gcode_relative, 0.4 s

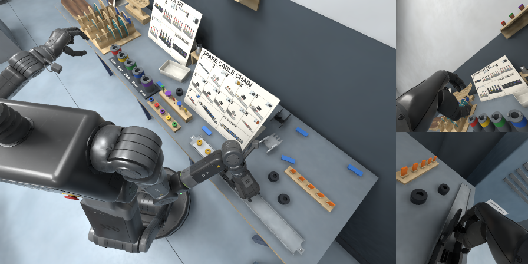R 46 -546 54, -3 -2 -100, -70 -71 3, 8, tips 17 31 124, 17 63 125, 7 45 62, -10 43 56, -22 42 51. L 468 200 331, 68 -19 -71, -68 19 -71, 41, tips 15 -19 124, 24 -75 125, 6 -74 125, -10 -40 66, -22 -39 59. Base. Camera -117 -401 817, 45 11 -88, 17 -99 -3

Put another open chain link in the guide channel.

T1 G91 G1 X-0.7 Y0.2 Z-10.3 A0.0 B0.0 C0.0 S0.0
T2 G91 G1 X0.0 Y0.0 Z0.0 A0.0 B0.0 C0.0 S41.0
